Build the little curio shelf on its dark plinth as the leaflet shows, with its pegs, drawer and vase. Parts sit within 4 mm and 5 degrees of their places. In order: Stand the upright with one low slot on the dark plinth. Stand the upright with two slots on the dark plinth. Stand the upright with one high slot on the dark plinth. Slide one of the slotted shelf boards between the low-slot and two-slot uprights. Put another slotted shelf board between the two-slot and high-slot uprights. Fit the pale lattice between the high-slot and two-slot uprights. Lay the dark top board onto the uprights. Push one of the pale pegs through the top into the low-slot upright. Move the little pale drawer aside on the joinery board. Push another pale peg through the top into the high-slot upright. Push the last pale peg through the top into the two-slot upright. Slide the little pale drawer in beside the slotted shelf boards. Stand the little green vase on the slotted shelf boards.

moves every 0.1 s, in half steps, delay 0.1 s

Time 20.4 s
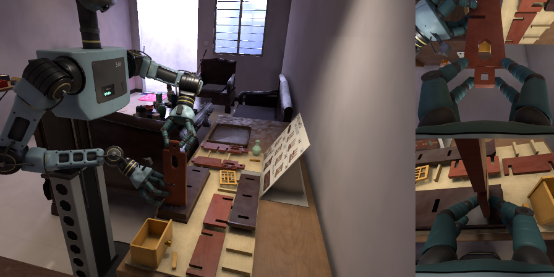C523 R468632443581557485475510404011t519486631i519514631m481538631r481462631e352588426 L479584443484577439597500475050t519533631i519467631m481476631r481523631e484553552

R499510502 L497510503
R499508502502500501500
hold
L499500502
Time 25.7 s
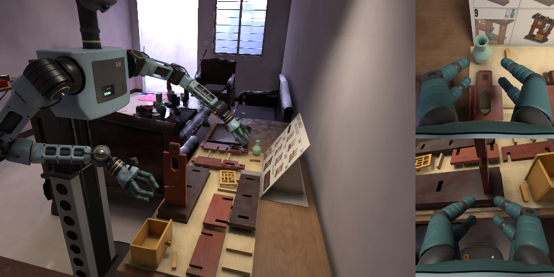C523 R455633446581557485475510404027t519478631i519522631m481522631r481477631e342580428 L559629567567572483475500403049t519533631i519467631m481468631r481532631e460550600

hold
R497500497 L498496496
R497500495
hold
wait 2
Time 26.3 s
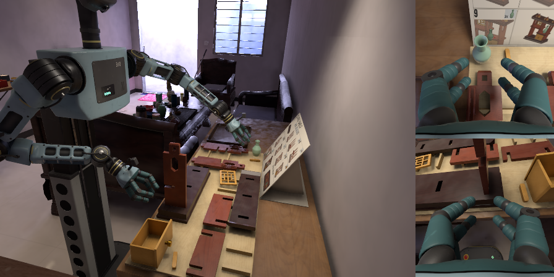C523 R455634446581557485475510404027t519478631i519522631m481522631r481477631e342580428 L559629567567572483476500403049t519533631i519467631m481468631r481532631e460550600

L501510498
L504522498
L510536498
L513544497
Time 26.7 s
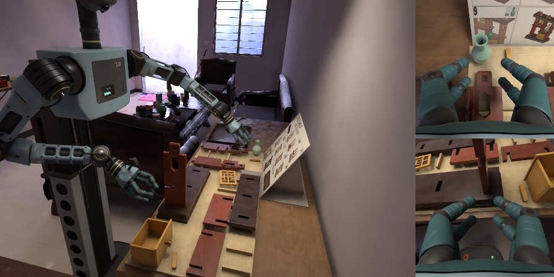C523 R455634446581557485475510404027t519478631i519522631m481522631r481477631e342580428 L560632567567572483476500403049t519533631i519467631m481468631r481532631e461551599

L513544497
L510538498
L507528498
L504520498
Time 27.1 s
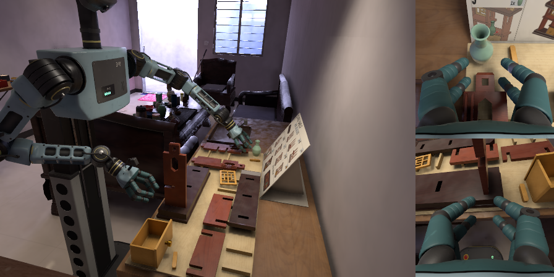C523 R455634446580557485475510404027t519478631i519522631m481522631r481477631e342580428 L562639567567572483476500403049t519533631i519467631m481468631r481532631e464555594

L501510498
hold
L498500499
hold
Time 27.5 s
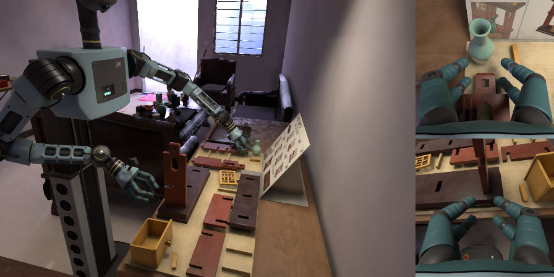C523 R455634446581557485475510404027t519478631i519522631m481522631r481477631e342580428 L563641566567572483476500403049t519533631i519467631m481468631r481532631e466557592

hold
Lm500508500r500492500
Lm500509502r500491502
Lm500515498r500485498
Lm500516497r500484497
Lm500517495r500483495
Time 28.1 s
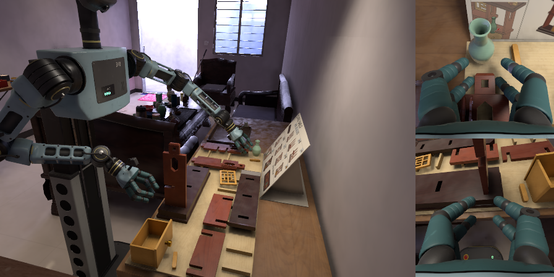C523 R455634446581557485475510404027t519478631i519522631m481522631r481477631e342580428 L563641566567572483476500403049t519533631i519467631m481475632r481525632e466557592

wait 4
R500486510498500499500t500488500i500512500m500511500r500489500 L497486497
R501472524t500484500i500516500m500516500r500485500 L496474499500500503500
R503450547497500500500e501504530 L493452499501498506500
R505438566494500501500e504508545 L490438500502498510500
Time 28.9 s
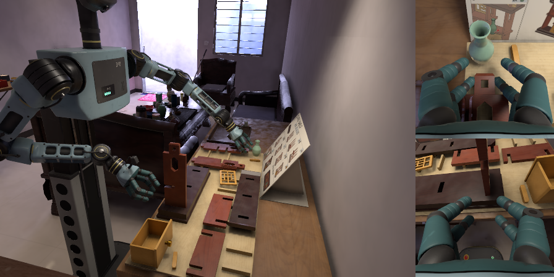C523 R455632447581557485475509404045t519469631i519530632m481530632r481470632e342580429 L563640566567572483476500403049t519533631i519467631m481476632r481523632e465556593

R508438584492500501500e512512564 L489424501504498511500
R511452597492500501500e519512578 L486416501503500513500
R513480604490498502500 L477404502504500514500
R513504601492498501500 L469392503503500515500
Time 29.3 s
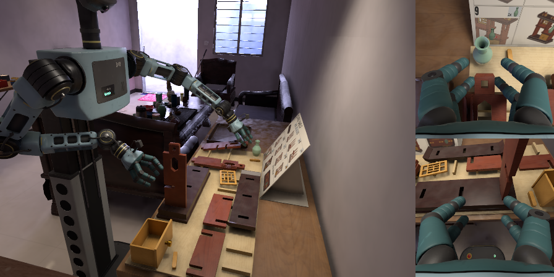C523 R456622461580557482475505403058t519462631i519537631m481538631r481463631e343582439 L561629567563576485477500403049t519533631i519467631m481476632r481523632e463549598

R509520583494498501500 L458384507503500518500
R506524562497498500500 L450380508505500519500
R503518534 L437382510505502522500
L427386513505502522500
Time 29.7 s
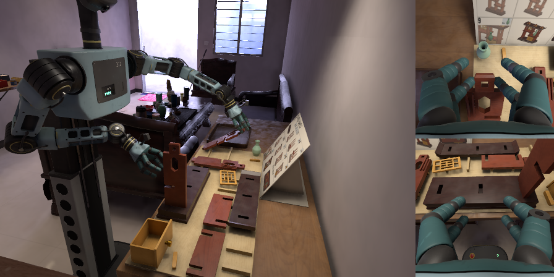C523 R459624476580557480475500403059t519462631i519537631m481538631r481462631e348584450 L555610569555582487477500403049t519533631i519467631m481476632r481523632e458541604

L419394516505502522500
R496500499 L412404518505500522500
L403414521505500522500
L396424523505500522500
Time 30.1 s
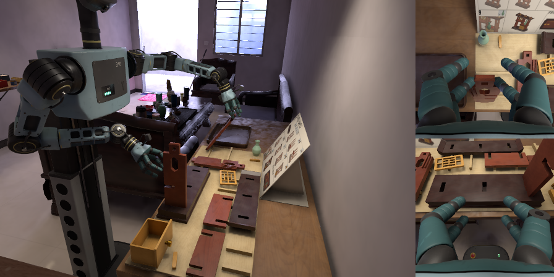C523 R459625478580557480476500403059t519462631i519537631m481538631r481462631e349584451 L542592571545589489477500403049t519533631i519467631m481476632r481523632e449534610

L394432524505500522500
L394438522505500522500
L400440514505504519500
L408446499503510515500e449494515
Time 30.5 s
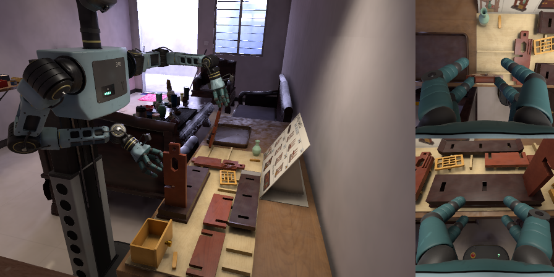C523 R459625478580557480476500403059t519462631i519537631m481538631r481462631e349584451 L524581576534594492477500403049t519533631i519467631m481476632r481523632e438530615

L424458463499524507500
L440470425496538499500
L454480389494550492500
L462484373492556488500
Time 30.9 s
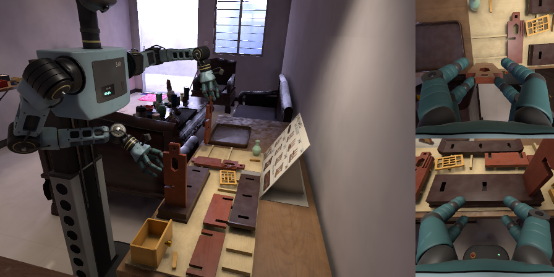C523 R459625478580557480476500403059t519462631i519537631m481538631r481462631e349584451 L511573571529595489466500406049t519533631i519467631m481476632r481523632e430529616

L465486363490560487500
L467488361490562487500
L465490360487562487500
L465492360485564487500
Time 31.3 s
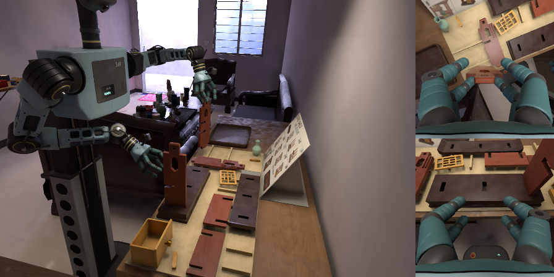C523 R459625478580557480476500403059t519462631i519537631m481538631r481462631e349584451 L505571549530592475437500423049t519533631i519467631m481476632r481523632e434529615

L464492361483564489500
L464494361482564490500
L464494361481564492500
L465496360479564493500e585510456
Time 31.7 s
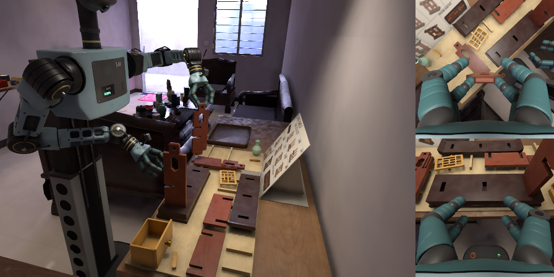C523 R459625478580557480476500403059t519462631i519537631m481538631r481462631e349584451 L499570526523588458413500451049t519533631i519467631m481476632r481523632e445531612

L465496360478564495500e589508446
L467498361480564496500
R498500499 L467500364480562496500
L467500370480558499500
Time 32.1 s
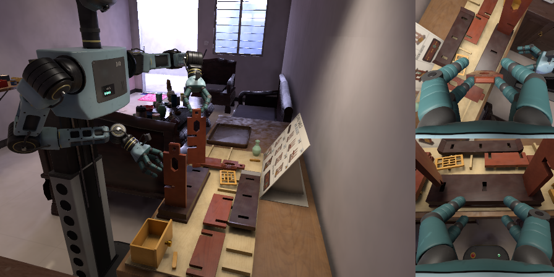C523 R459625478580557480476500403059t519462631i519537631m481538631r481462631e349584451 L493569502507582443401499486049t519533631i519467631m481476632r481523632e460532603

L470502385482546500500
L475502399484534500500
L479504413486522501500e543516442
L480504421487516500500e536514444
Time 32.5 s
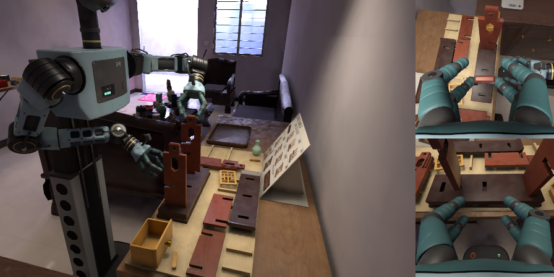C523 R459625478580557480476500403059t519462631i519537631m481538631r481462631e349584451 L489570482489576436401499516049t519533631i519467631m481476632r481523632e473536590

L484504438489512501500e527508455
L488502451492508501500e519510464
L492500472e510508482
L494498485497502500500e505504491
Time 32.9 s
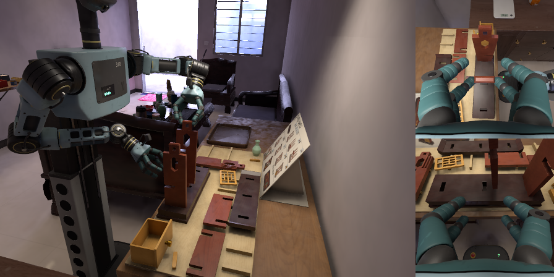C523 R459625478580557480476500403059t519462631i519537631m481538631r481462631e349584451 L486571471483572432403500524049t519533631i519467631m481476632r481523632e478538582

hold
hold
L497498500
hold
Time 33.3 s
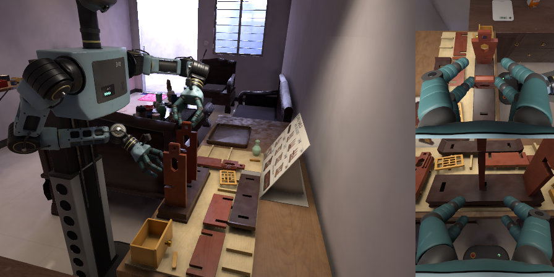C523 R459625478580557480476500403059t519462631i519537631m481538631r481462631e349584451 L486571469482571431403500525049t519533631i519467631m481476632r481523632e479539581

hold
hold
L497500500
hold
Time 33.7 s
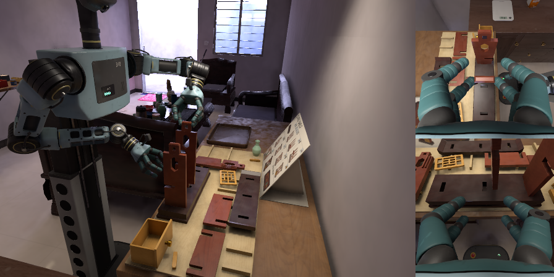C523 R459625478580557480476500403059t519462631i519537631m481538631r481462631e349584451 L486571469482571431403500525049t519533631i519467631m481476632r481523632e479539581

hold
hold
R512500495
R528500492
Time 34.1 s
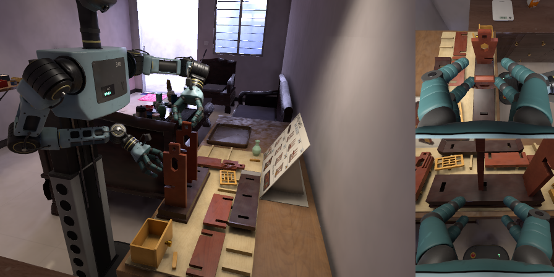C523 R459625478580557480476500403059t519462631i519537631m481538631r481462631e349584451 L486571469482571431403500525049t519533631i519467631m481476632r481523632e479539581

R544500487
R554500485
R558498483e548530501
R555498483500500500500e549530497
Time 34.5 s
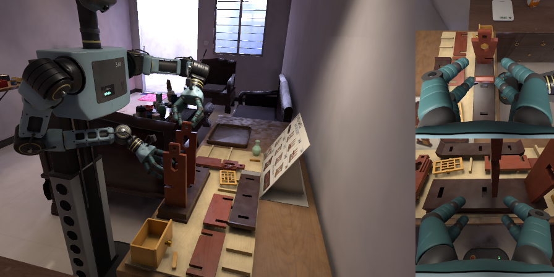C523 R466626476580557480476500403059t519462631i519537631m481538631r481462631e353586453 L486571469482571431403500525049t519533631i519467631m481476632r481523632e479539581

R545498486
R536498488
R521498494
R508498496
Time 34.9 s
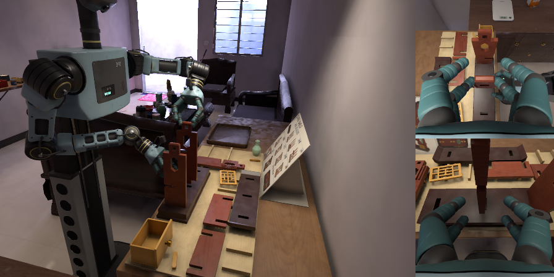C523 R475625474579557480476500403059t519462631i519537631m481538631r481462631e361591453 L486571469482571431403500525049t519533631i519467631m481476632r481523632e479539581

hold
hold
Rt500508500i500492500
Rt500519501i500488501
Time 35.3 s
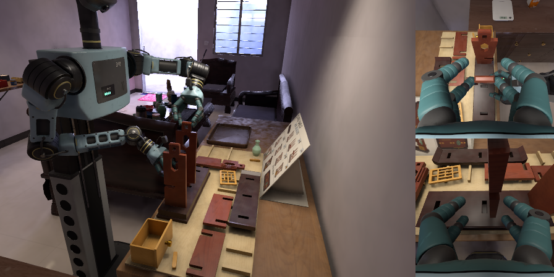C523 R476625474579557480476500403059t519462631i519537631m481538631r481462631e362591454 L486571469482571431403500525049t519533631i519467631m481476632r481523632e479539581

Rt500519501i500488501
Rt500516500i500489501
Ri500488499
Rt500504499i500489499
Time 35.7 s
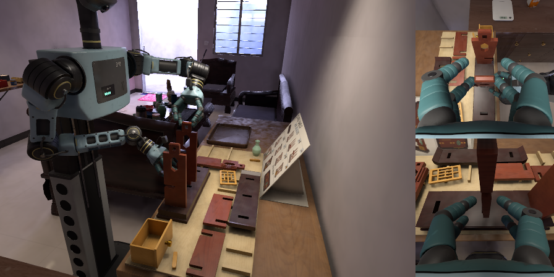C523 R476625474579557480476500403027t519482632i519525632m481538631r481462631e362591454 L486571469482571431403500525049t519533631i519467631m481476632r481523632e479539581

Ri500490499
Ri500495499
hold
hold
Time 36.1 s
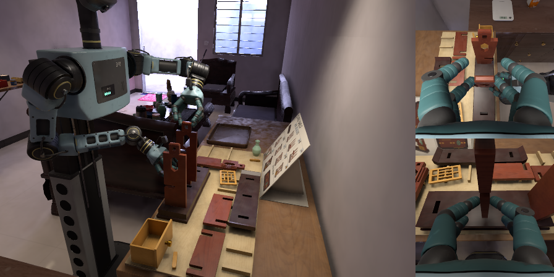C523 R476625474579557480476500403012t519486631i519514631m481538631r481462631e362591454 L486571469482571431403500525049t519533631i519467631m481476632r481523632e479539581

R498502499 L497500500
R499504502e508508491 L497504500501500498500
R500508503e512510489 L497506500
R502510504501502498500e510508490 L497508500501502498500
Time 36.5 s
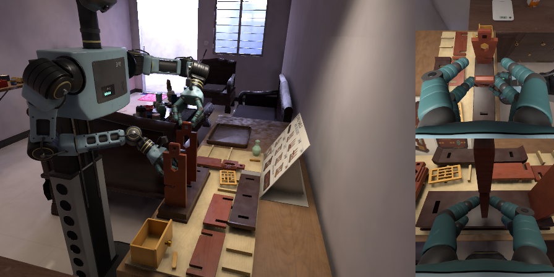C523 R476626474579557480476500403011t519486631i519514631m481538631r481462631e362591453 L486571469482571431403500525049t519533631i519467631m481476632r481523632e479539581

R502510501 L498510499
R500512500 L498512499
R497514500 L497512500
R497514500 L497512500
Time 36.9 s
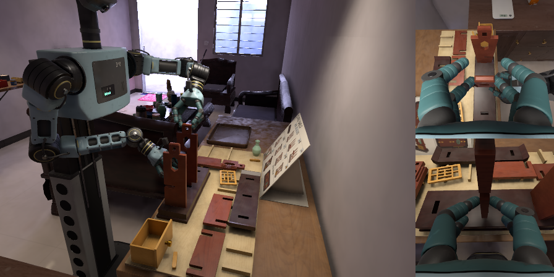C523 R477628474580557480475501403011t519486631i519514631m481538631r481462631e364592452 L486573469482571432403500526049t519533631i519467631m481476632r481523632e479540581

R497514500 L497512500
R498514499 L497514500
R498514499 L498518499
R498512499 L498518499
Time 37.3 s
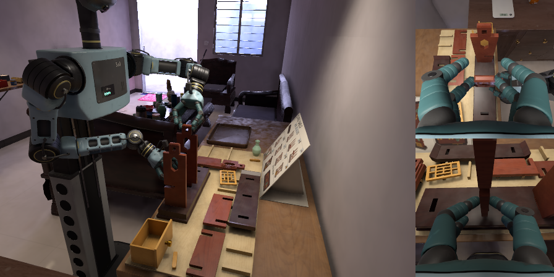C523 R476630475580557480475501403012t519486631i519514631m481538631r481462631e364593452 L486575470482571432403501526049t519533631i519467631m481476632r481523631e478540581

R498512499 L497518497
R498512499 L497518497
R498514499 L497518497
R498512499 L497516497
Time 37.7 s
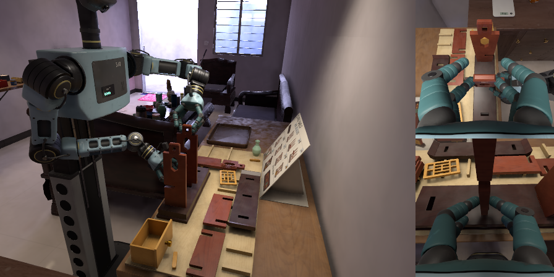C523 R476632474580557480475501403012t519486631i519514631m481538631r481462631e364593452 L486578470482571432403501526049t519533631i519467631m481476632r481523631e478541581

R498498499 L498498499
hold
L498498499
hold
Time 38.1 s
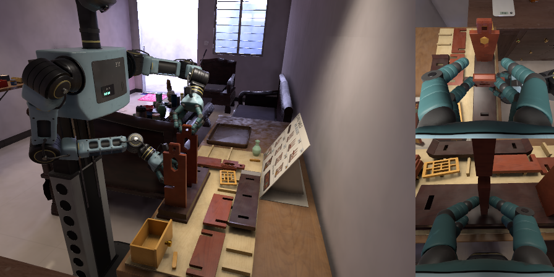C523 R476633474580557480475501403012t519486631i519514631m481538631r481462631e365593452 L486578470482571432403500526049t519533631i519467631m481476632r481523631e478542581

hold
hold
R495494496498500499500 L496494502498500499500
R495488496497500500500 L496488502497500500500
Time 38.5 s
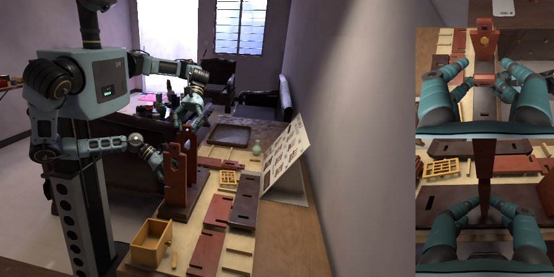C523 R477633474580557480475501403012t519486631i519514631m481538631r481462631e365593452 L486578470482571432403500526049t519533631i519467631m481476632r481523631e478542581

R495488496 L496488502
R497492497497500500500
R497498497
hold
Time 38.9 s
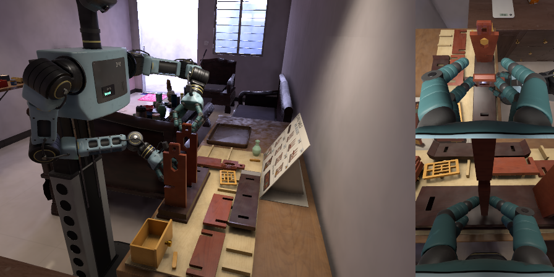C523 R476631474580557479475499403012t519486631i519514631m481538631r481462631e364593452 L486577470482570431403500526049t519533631i519467631m481476632r481523631e478541582

hold
hold
L497498497500498500500
R497498497500498500500
hold
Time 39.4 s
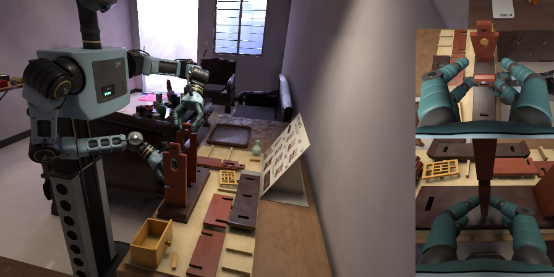C523 R476631474580557479475499403012t519486631i519514631m481538631r481462631e364593452 L486576470482570431403500525049t519533631i519467631m481476632r481523631e478541582

R497502497 L498500499
R497508497 L498506499
R497512497 L498510499
R498512499 L496512499
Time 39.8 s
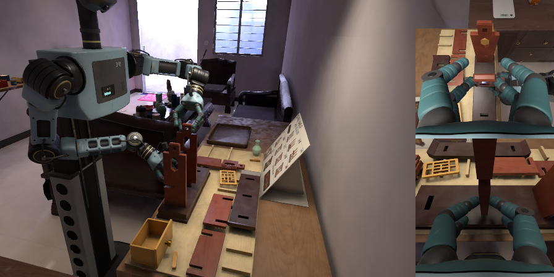C523 R476632474580557479476499403012t519486631i519514631m481538631r481462631e364593451 L486577470483570431403500525049t519533631i519467631m481476632r481523631e478542582

R498512499 L496512499
R498512499 L496512499
R497514500 L497514500
R497514500 L498514499
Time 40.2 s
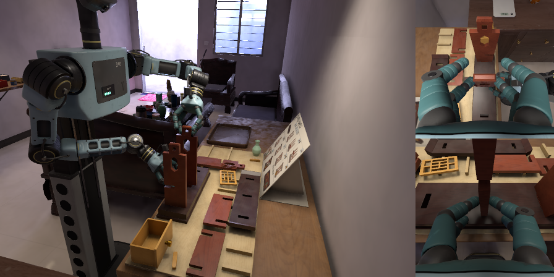C523 R476634474580557479476499403012t519486631i519514631m481538631r481462631e364593451 L486579470483570431403500525049t519533631i519467631m481476632r481523631e478543582

R498514499 L498512499
R497516497 L497512497
R497520497r500499500 L498512499
R498500499499500502500 L498496499
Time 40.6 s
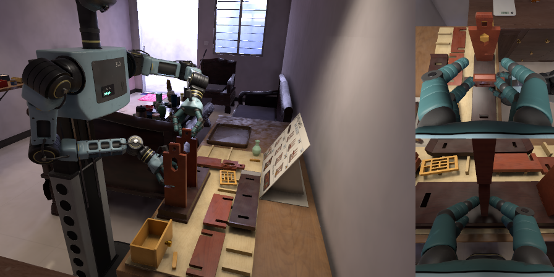C523 R476635474580556480476500403012t519486631i519514631m481538631r481463631e365593451 L486582470483570431403500525049t519533631i519467631m481476632r481523631e477544582

hold
hold
hold
hold
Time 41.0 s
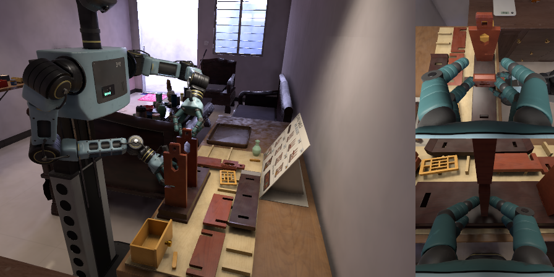C523 R476635474580557480476499403012t519486631i519514631m481538631r481463631e365593451 L486581470483570431403500525049t519533631i519467631m481476632r481523631e477544582

hold
R497496497 L497494500
R496492499499500502500 L499490502
R496490499 L499488502499500502500
R496488499 L499488502
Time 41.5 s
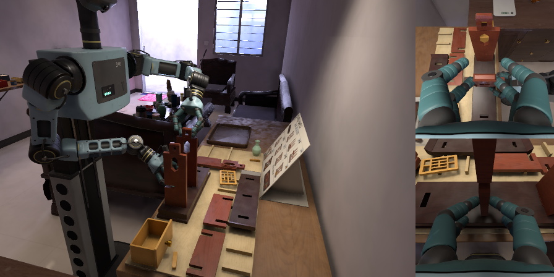C523 R476635474580557479476499403012t519486631i519514631m481538631r481462631e364593451 L486581470483570431403500525049t519533631i519467631m481476632r481523631e477543582

hold
hold
L497498497
hold
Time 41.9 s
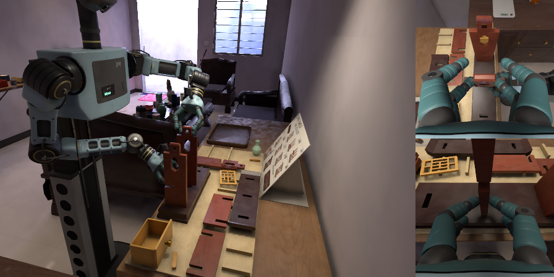C523 R476634474579557479476499403012t519486631i519514631m481538631r481462631e364593451 L486579470482570430403500525049t519533631i519467631m481476632r481523631e477543582

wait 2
R498500499
R498500499500502500500
L498500499
R498502499 L498500499501502498500
R498504499t500501500 L497504497
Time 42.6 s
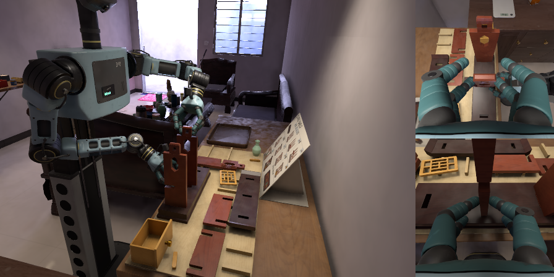C523 R476634474579557479475499403012t519486631i519514631m481538631r481462631e364593452 L486580470482570430403500525049t519533631i519467631m481476632r481523631e477543582

R498508499 L497508497
R498512499 L497510497500500500500
R498512499 L498512499
R497512497 L497512500
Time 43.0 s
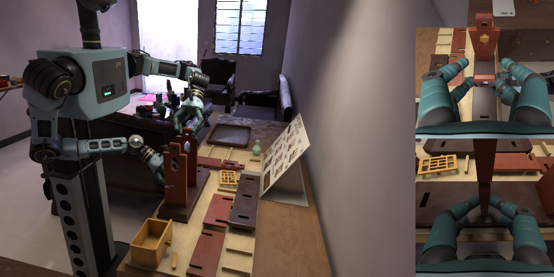C523 R476635474579557479475499403011t519486631i519514631m481538631r481462631e365593452 L486581470482570431403500525049t519533631i519467631m481476632r481523631e477544582

R497514497 L497510500
L498506499
R498500499500500500500 L498496499
R498500499499500502500t500500499
